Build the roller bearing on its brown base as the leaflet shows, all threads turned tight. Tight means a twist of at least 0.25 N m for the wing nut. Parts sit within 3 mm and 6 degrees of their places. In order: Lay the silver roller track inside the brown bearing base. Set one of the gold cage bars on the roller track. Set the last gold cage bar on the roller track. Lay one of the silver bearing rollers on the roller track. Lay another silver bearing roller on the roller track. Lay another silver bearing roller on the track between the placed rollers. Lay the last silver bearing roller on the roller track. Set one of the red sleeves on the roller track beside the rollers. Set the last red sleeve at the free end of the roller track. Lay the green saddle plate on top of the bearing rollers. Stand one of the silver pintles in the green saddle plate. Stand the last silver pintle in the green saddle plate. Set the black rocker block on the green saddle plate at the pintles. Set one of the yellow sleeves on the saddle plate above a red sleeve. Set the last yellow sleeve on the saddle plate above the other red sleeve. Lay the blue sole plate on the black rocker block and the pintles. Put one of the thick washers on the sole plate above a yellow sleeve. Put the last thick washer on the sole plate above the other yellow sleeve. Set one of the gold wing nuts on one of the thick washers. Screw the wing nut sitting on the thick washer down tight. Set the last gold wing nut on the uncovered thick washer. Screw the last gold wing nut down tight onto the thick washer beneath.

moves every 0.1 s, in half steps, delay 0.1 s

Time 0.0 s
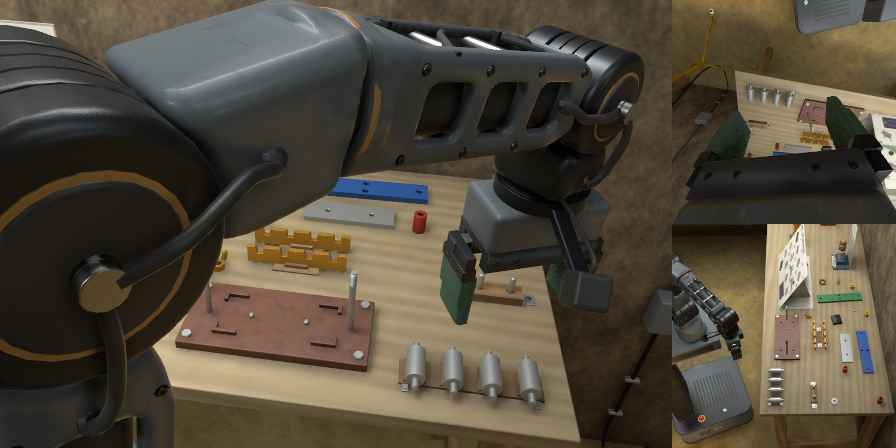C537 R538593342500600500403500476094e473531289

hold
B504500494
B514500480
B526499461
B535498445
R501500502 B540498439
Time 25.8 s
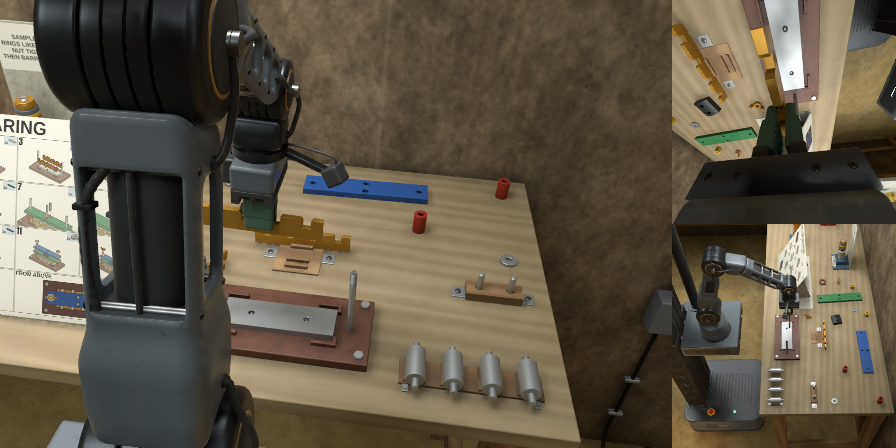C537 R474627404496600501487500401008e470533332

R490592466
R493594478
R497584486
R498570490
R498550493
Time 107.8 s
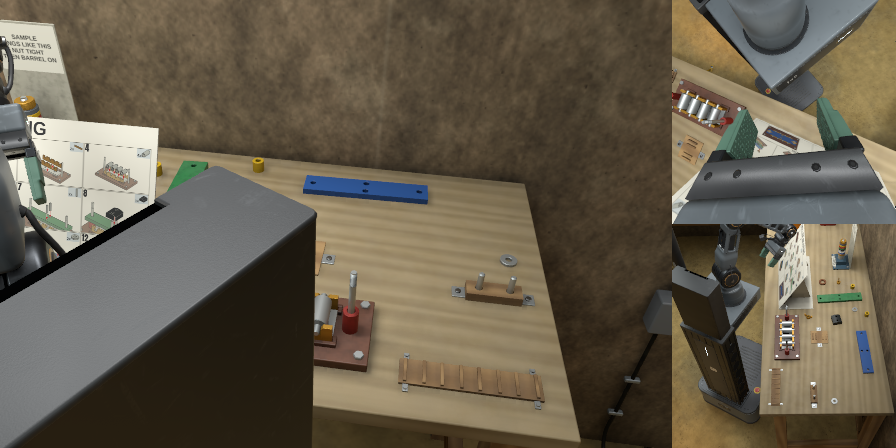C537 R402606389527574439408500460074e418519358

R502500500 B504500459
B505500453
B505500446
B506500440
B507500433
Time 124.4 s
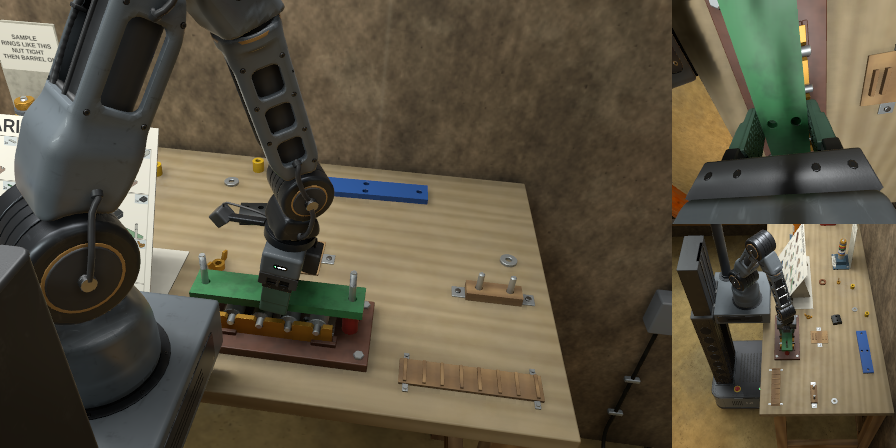C537 R481654405483599503513500599052e464526382

R499510499500500500508
hold
hold
hold
hold
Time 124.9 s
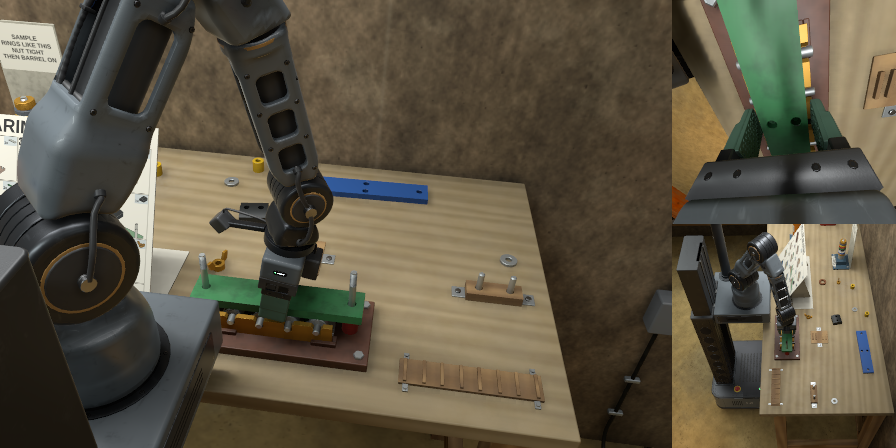C537 R480655404483599503513500599060e466527384

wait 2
R500476500
R500452500
R500430500
R506420505500500500470
R529432524499500499500
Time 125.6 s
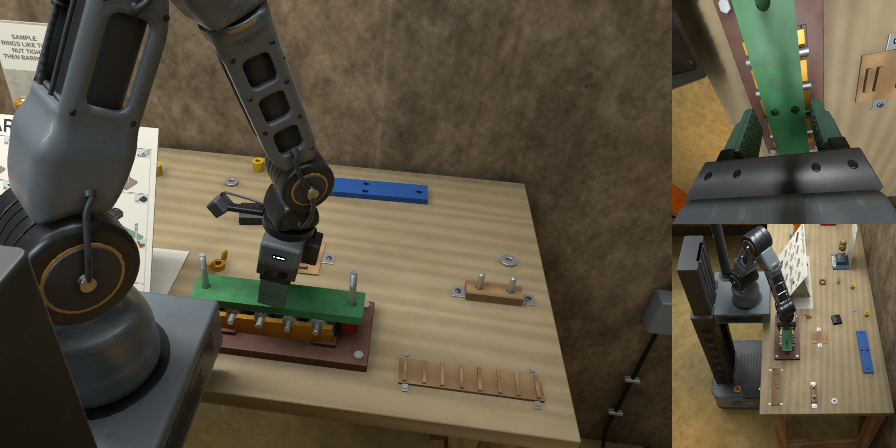C537 R480646404483599503513499599060e458523378

R554454547500498497500
R575478563498498496500
R582494567500500494500
R588500564500502494500
R592500560498500493500
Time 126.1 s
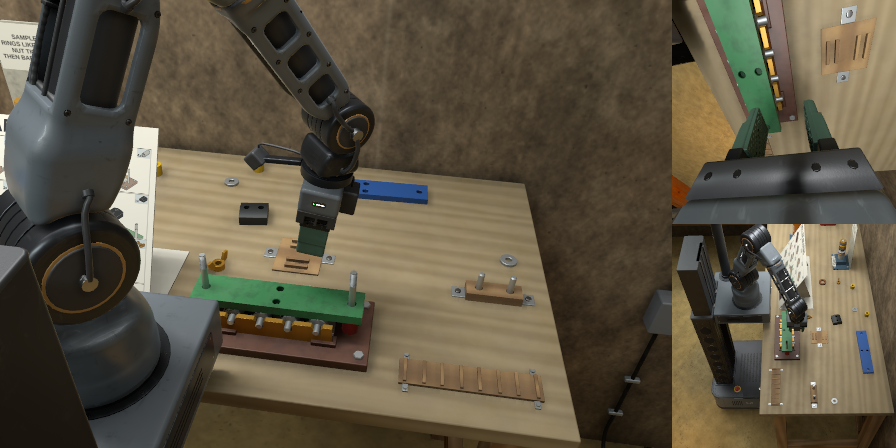C537 R495635417486599502512500599042e459523379

R597500551500500492500
R601502541501500493500
R606504527501500493500
R610508514500500492500
R608522501500500492500
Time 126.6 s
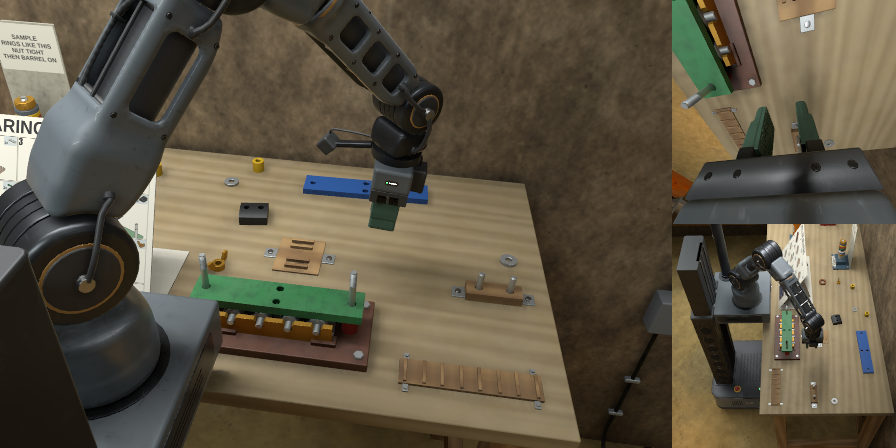C537 R525636430492600501513500599030e477536389

R602538493500500494500
R597552486500500494500
R591556483500500494500
R580552484500500494500
R567546486500500494500
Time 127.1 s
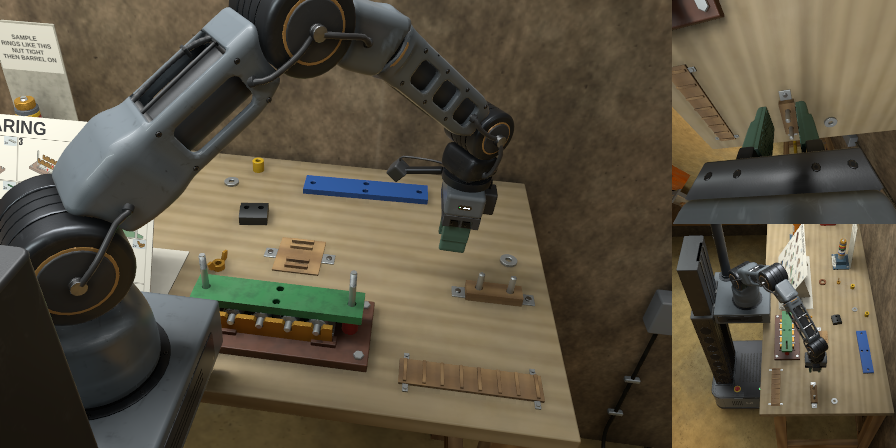C537 R549646428497600500513500599030e490550391

R548534489
R531522493500500497500
R514510497
R504504498
hold
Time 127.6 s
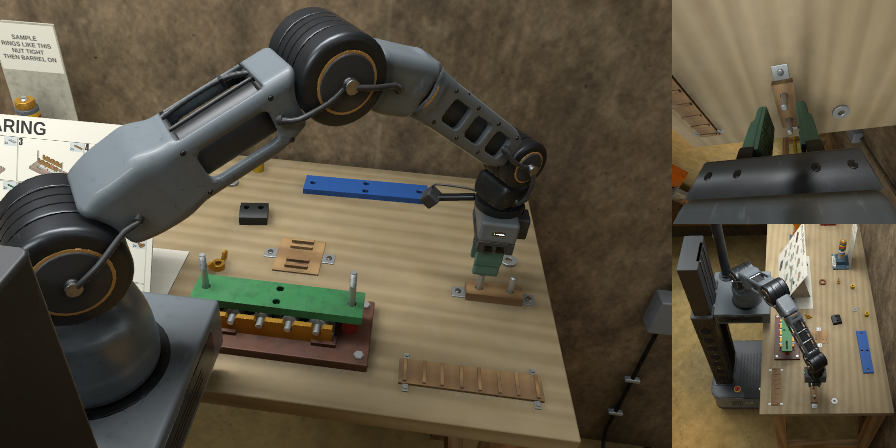C537 R560654426499600500513500599030e497560391

hold
R500512500501500499500
R500526500
R500534500
R501532501500502500500
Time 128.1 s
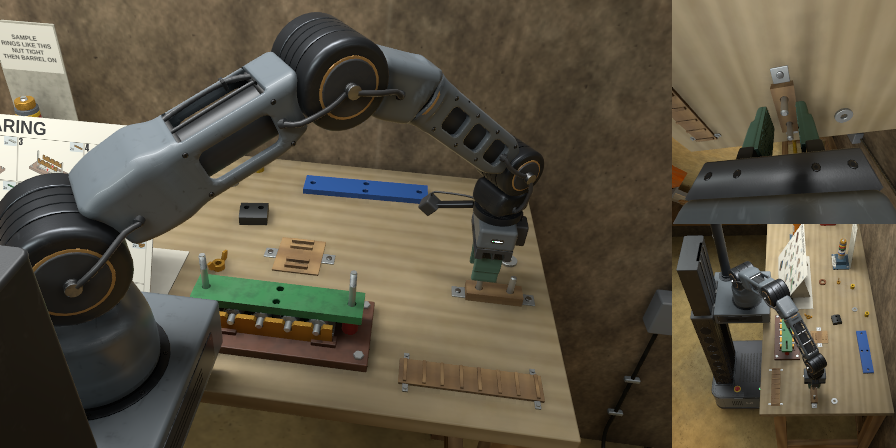C537 R560658426500600501513499599030e498562391

R500526500
R500518500
R500510500
hold
R500500500
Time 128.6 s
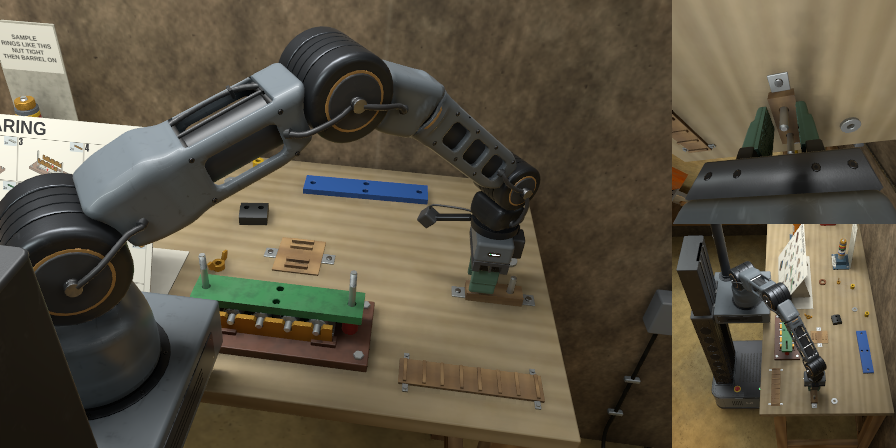C537 R561663426500600501514499599030e499566392

R500500500500500500470
hold
hold
hold
hold
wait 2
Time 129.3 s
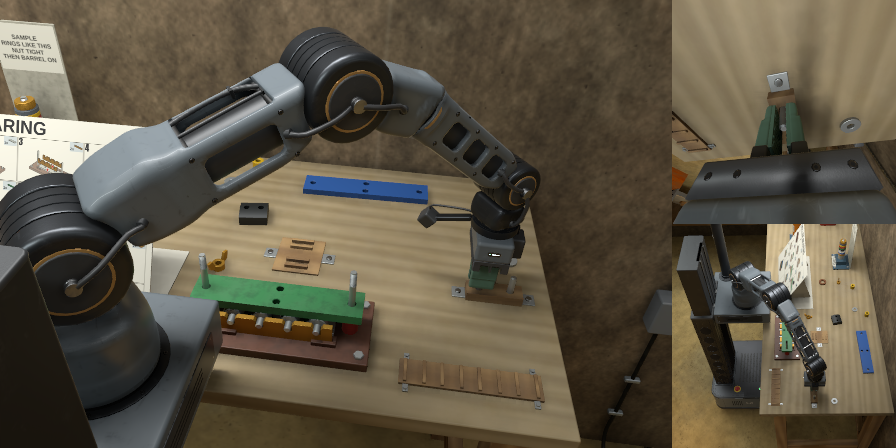C537 R561663426500600501514499599009e499566392

hold
R499478499
R496456499
R480438495
R460436490
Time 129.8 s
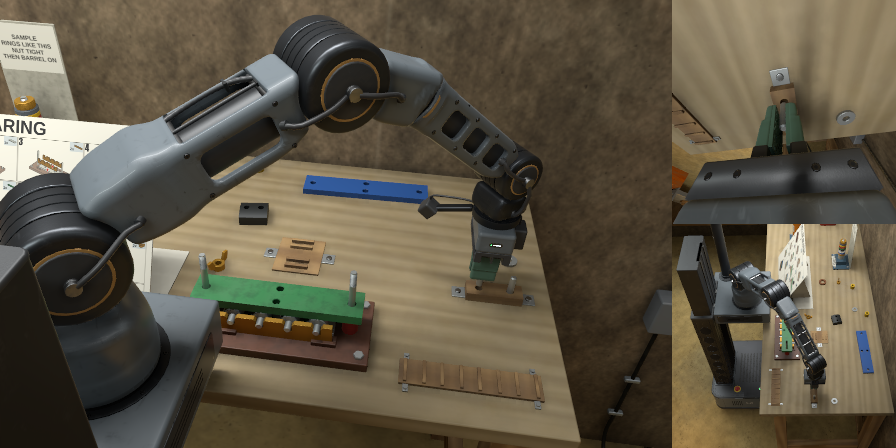C537 R559655425500600501514499599009e496559391

R434442486
R413454483
R403466479
R399474477
R399482477
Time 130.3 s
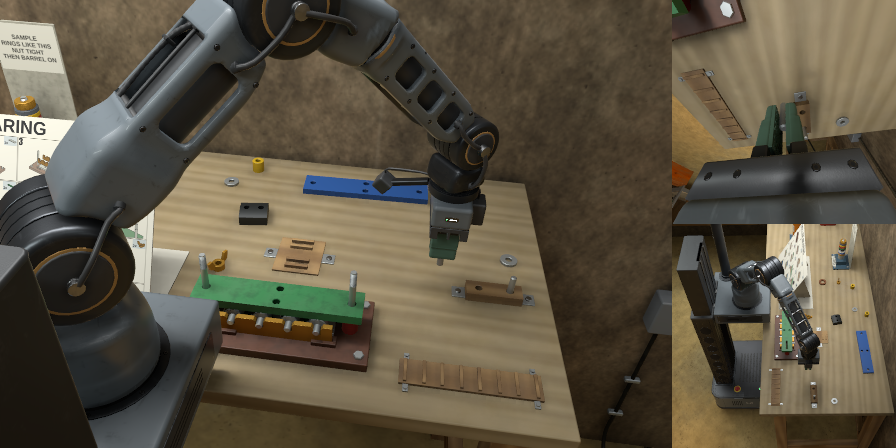C537 R536643420501600501514499599009e481538386

R397488479
R396496478
R396500478
R397500476
R397500476
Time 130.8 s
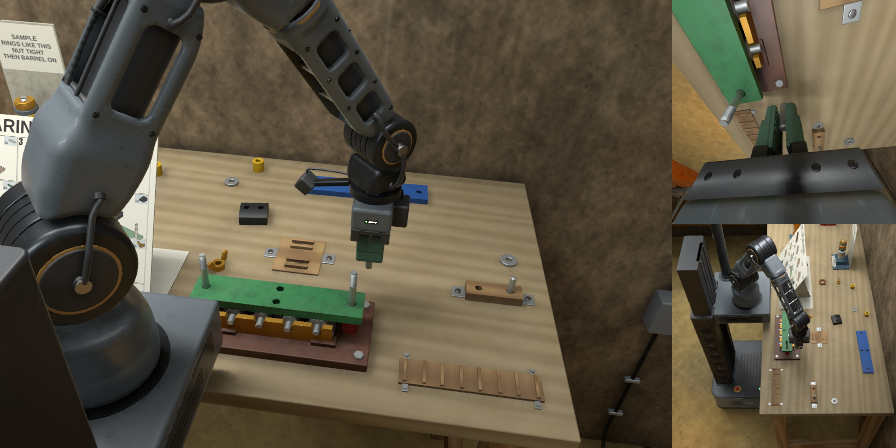C537 R511642414500600501514499599009e469528382

R396500478
R400502479
R411504481
R429508483
R457516491
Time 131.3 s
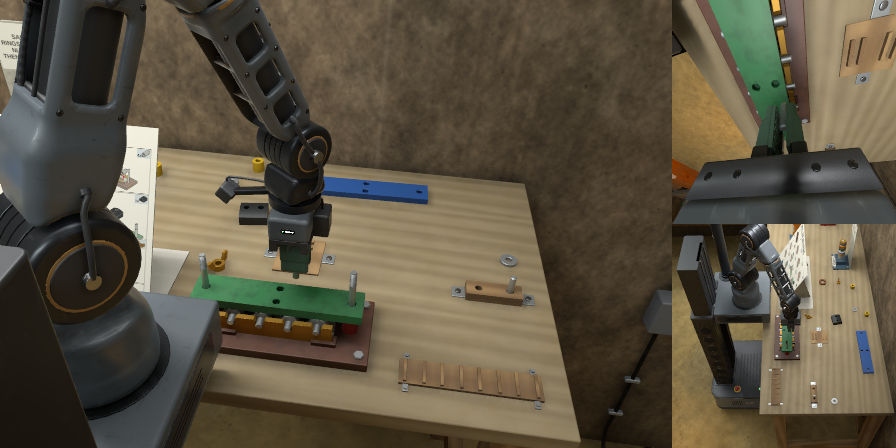C537 R485642408500600500513499599009e454521377

R483522498
R497516500
hold
hold
hold
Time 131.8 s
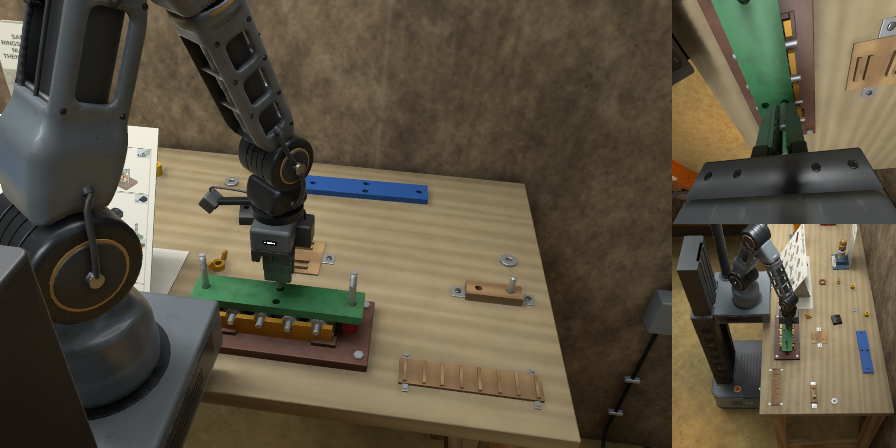C537 R481646407500600500514500599009e454521378

hold
hold
R499500501499498499500
R500502503
R500506503
R501508501
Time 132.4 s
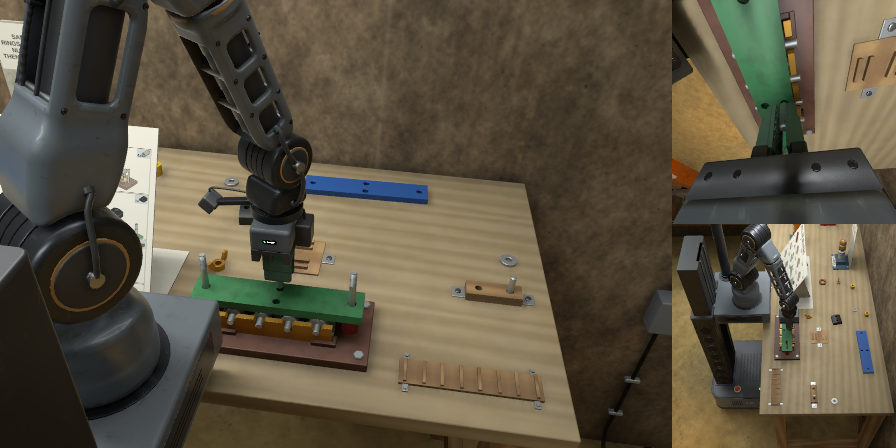C537 R481646408501600500513500599009e454522379

R500508500
R500510500
R500510500
R500510500
R500508500
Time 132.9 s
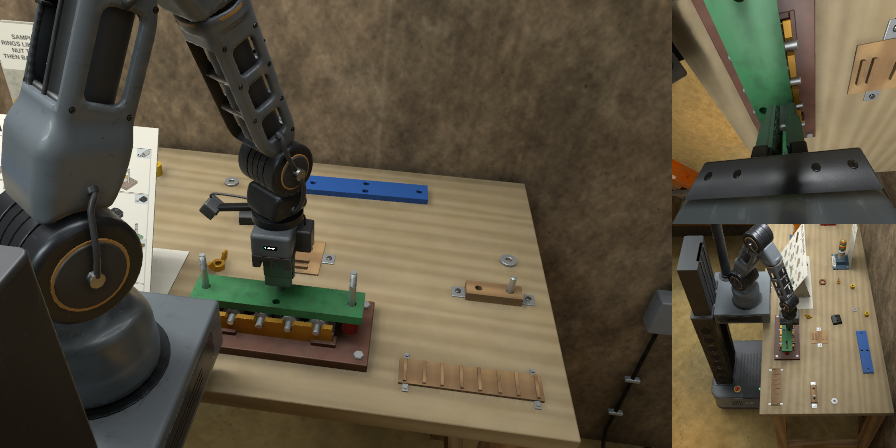C537 R481649408501600500513500599009e456523381

hold
R500502500500500500510
R500502500500500500508
hold
hold
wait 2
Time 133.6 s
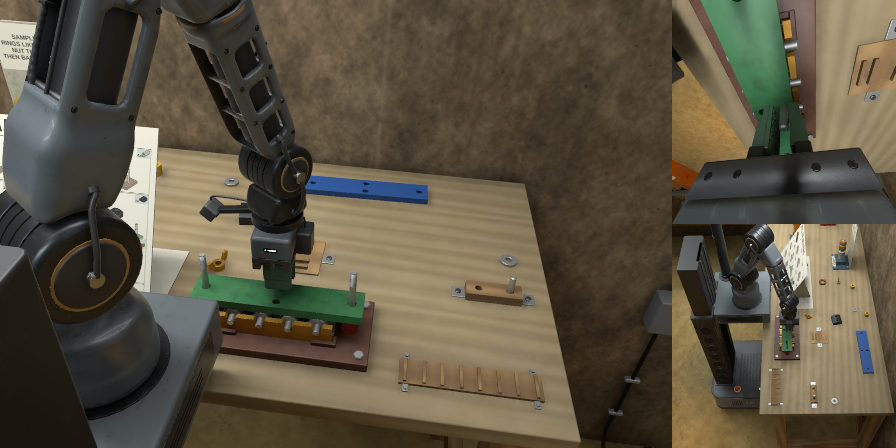C537 R481650408501600500513500599017e457523381

hold
hold
hold
R500478500
R507458501
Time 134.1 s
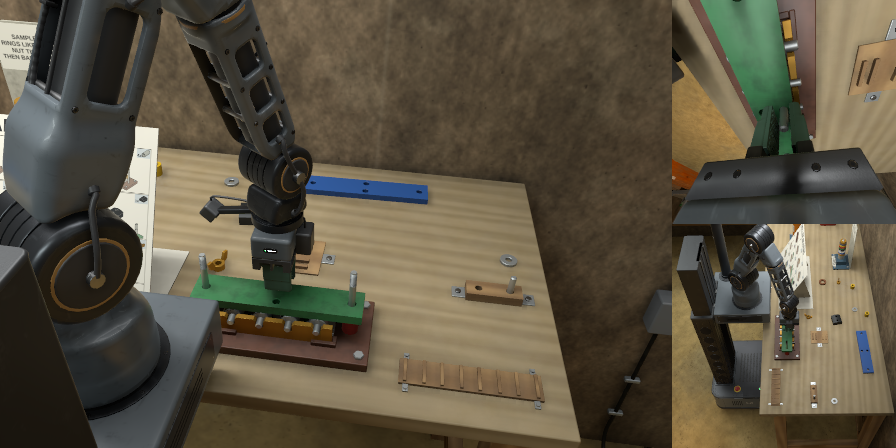C537 R481649408500600500513500599017e455522380

R534452504501506501500
R566458511502512504513
R588466516500514506500
R597472516500516506500
R598478517500518506500
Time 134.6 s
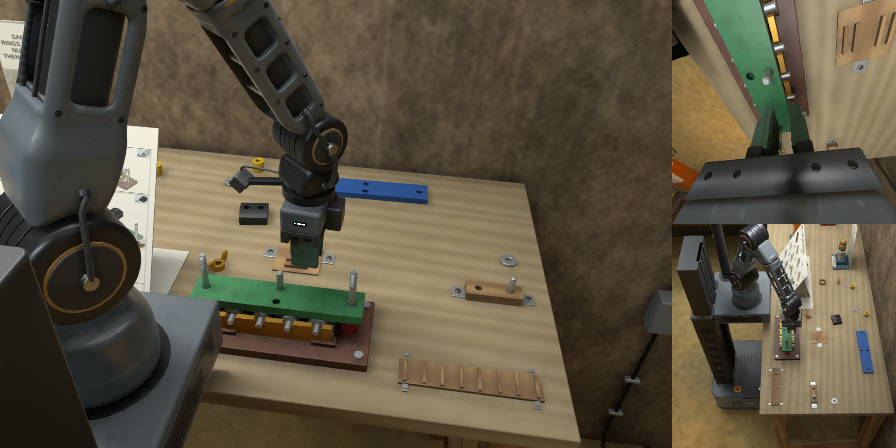C537 R494639410498600501519500598017e456522376

R600484518502516504500
R601490517502516504500
R601494517502516504500
R601498517502516504500
R600502518502518504500
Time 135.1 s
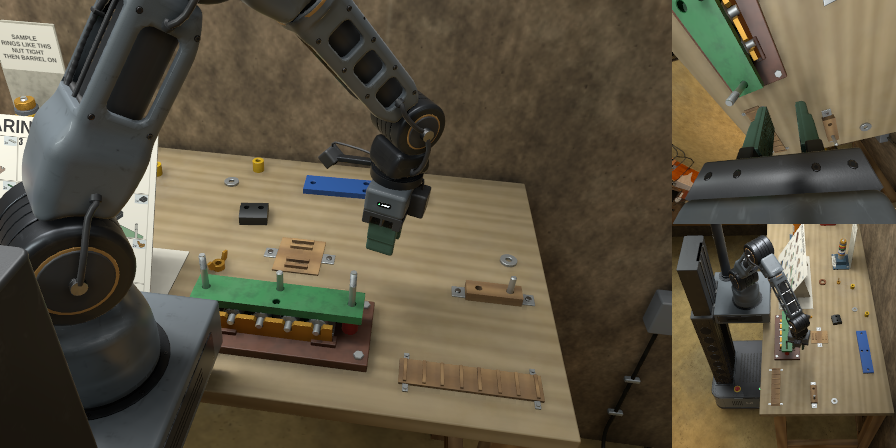C537 R524634415492600503536500593030e474531381

R600510518503518506500
R598518517504516504500
R597528516503516503500
R594536516503516503500
R590546517503514503500
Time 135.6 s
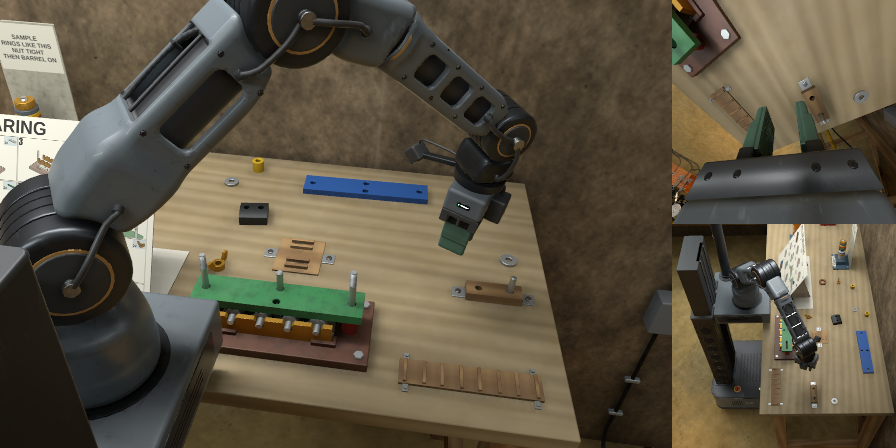C537 R550639420488599507550500586030e493549385

R583552516503514503500
R571548514503512503500
R560540512501510501500
R543530509503506500500
R527520506501504499500
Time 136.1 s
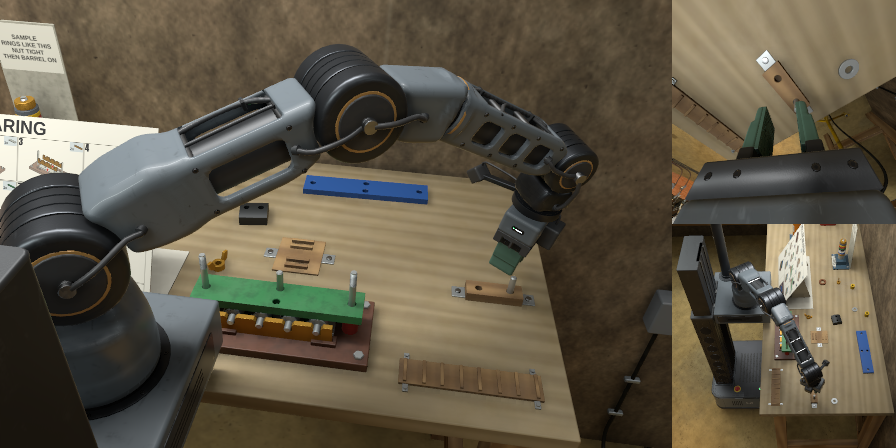C537 R570651424486598510559501580030e505574387

R514510502
hold
hold
hold
R501512501
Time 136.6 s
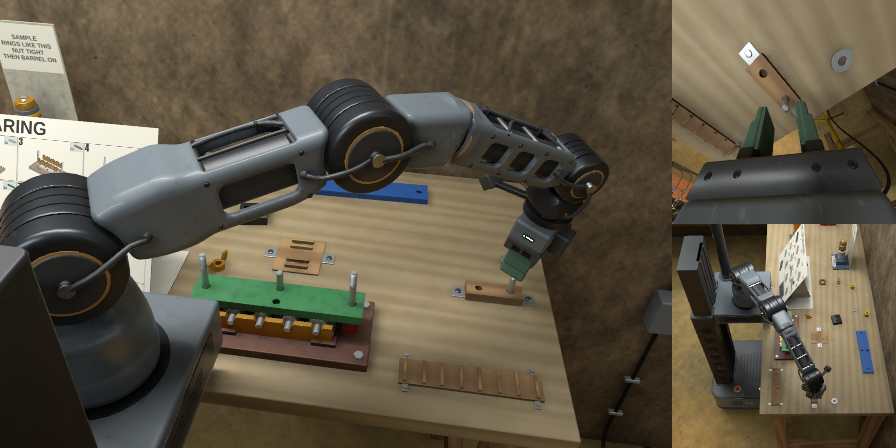C537 R573653424486599510560500580030e505578387

R501526501501502501500
R501536501
R501536501
R500530500
R500520500
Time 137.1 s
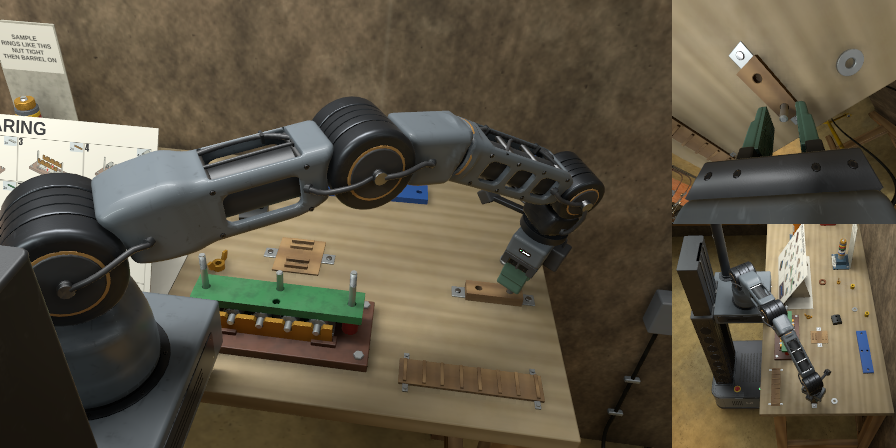C537 R573661425486598511561500579030e507584388

R500510500
hold
hold
R500500500500500500470
hold
hold
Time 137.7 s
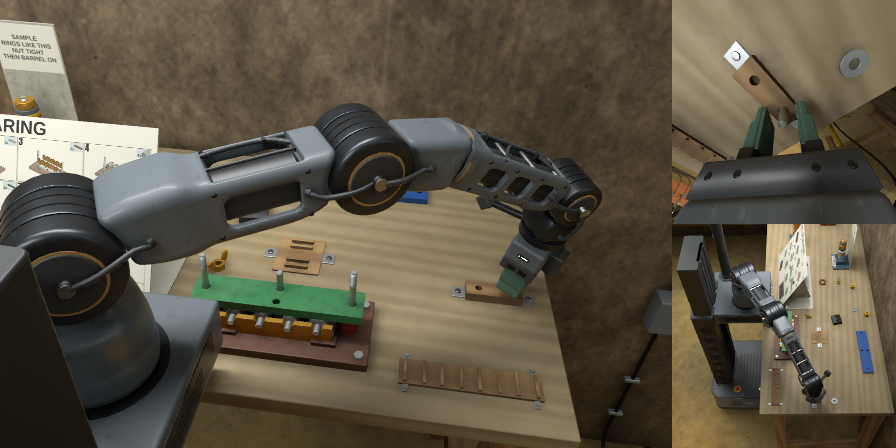C537 R573662425486598511561500579025e507585388

hold
hold
hold
hold
hold
R500480500
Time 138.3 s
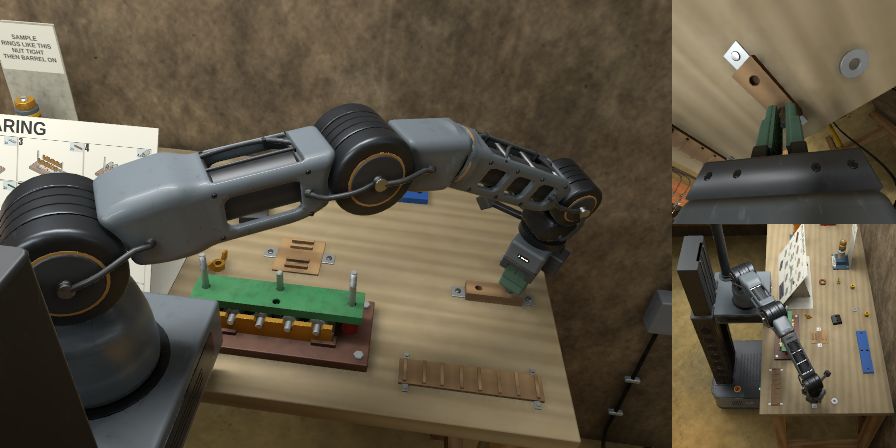C537 R573662425486598511561500579009e507585388

R496456499
R484438496500496500500
R469432493500492500500
R447434487500486500500
R426440481500482500500
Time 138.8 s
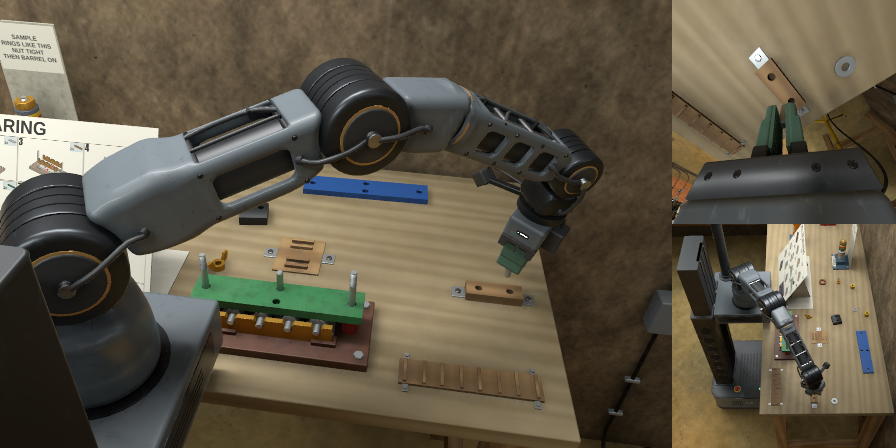C537 R566647423486598511556499583009e502566386

R413448480500480500500
R410452480499478501500
R408460478499476501500
R407468477499476501500
R404478477499476501500
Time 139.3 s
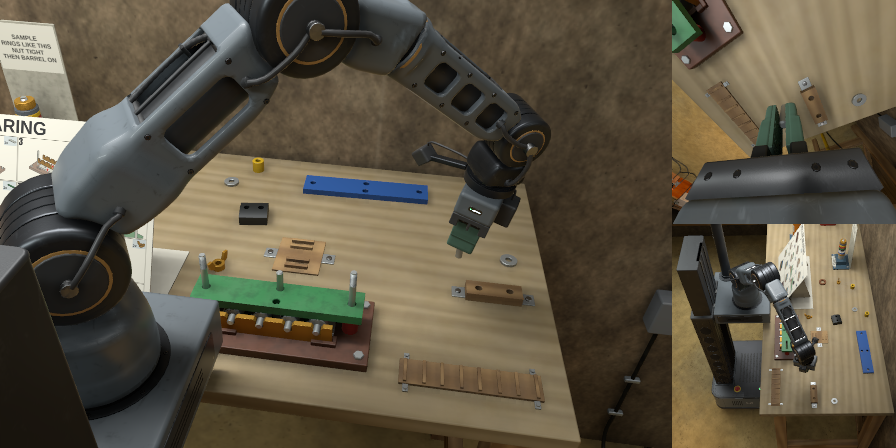C537 R542635417484599507538499592009e486541382

R401486477499476501500
R400494476500476500500
R401500475500476500500
R403506476499476501500
R401508477499476501500
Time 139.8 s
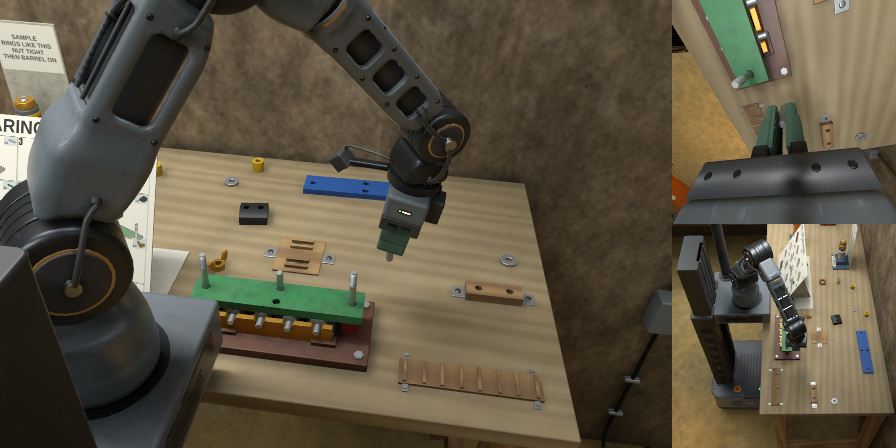C537 R518634410484599504519499598009e473529378

R401512477500476500500
R403516476500476500500
R406520476500476503500
R411522478500478503500
R421524482500482500500
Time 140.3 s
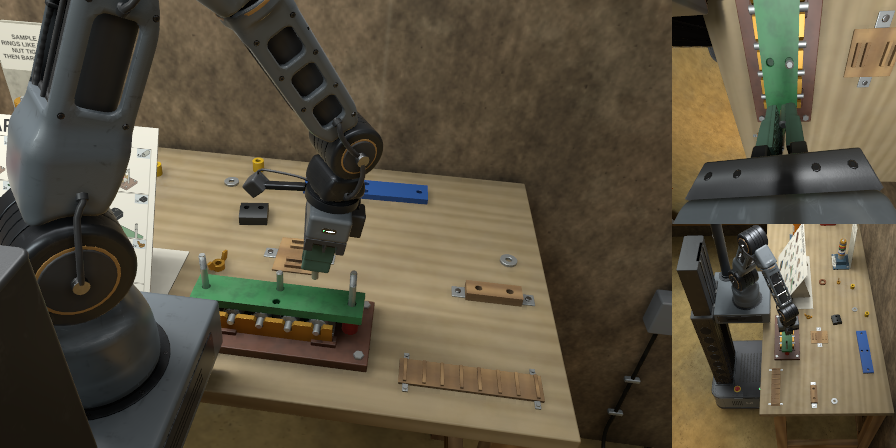C537 R492638404483599500497500600009e459522375

R437526486500484500500
R463526490
R487524496
R497514500500500500500
R500504500
